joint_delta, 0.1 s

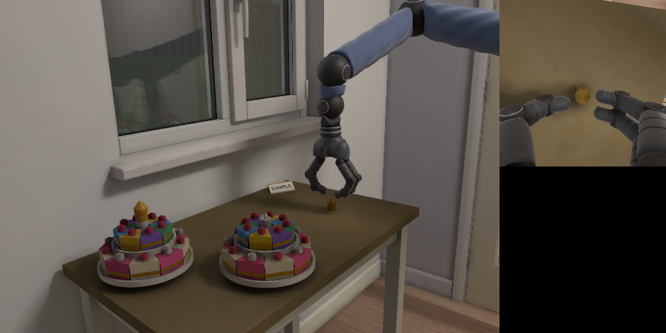R joints 119 56 -131 119 -69 7 -3, 634 -380 48, -2 1 -100, -89 46 2, 38, tips 0 -31 158, 15 29 160, -15 30 160. Torso joints 592. Base. Camera 595 790 441, 23 -94 -25, -97 -23 -4

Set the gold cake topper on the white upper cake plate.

R459507527493495478494501t500499500i500500500m500500500 T501 B500500500
